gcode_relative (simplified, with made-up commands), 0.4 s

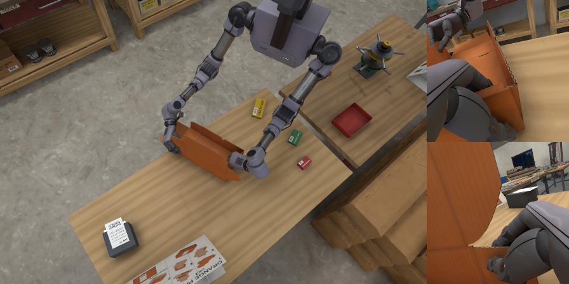R 647 -203 863, 26 82 -51, 96 -13 26, 0, tips 16 40 123, 21 52 126, 5 50 125, -11 48 122, -28 46 109. L 517 71 828, -30 -10 -95, -6 99 -8, 14, tips 17 -25 127, 21 -53 121, 5 -54 121, -12 -55 118, -30 -56 109. Base. Camera 1096 181 2190, -40 -18 -90, -50 87 5

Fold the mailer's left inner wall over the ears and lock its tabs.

T2 G91 G1 X-8.4 Y-1.5 Z-15.5 A0.0 B-0.1 C0.7 S2.4
T2 M100 (thumb) 0.4 -6.9 -2.5
T2 M100 (index) 0.1 3.3 -0.9
T2 M100 (middle) 0.0 3.0 -0.8
T2 M100 (ring) -0.1 1.4 -0.8
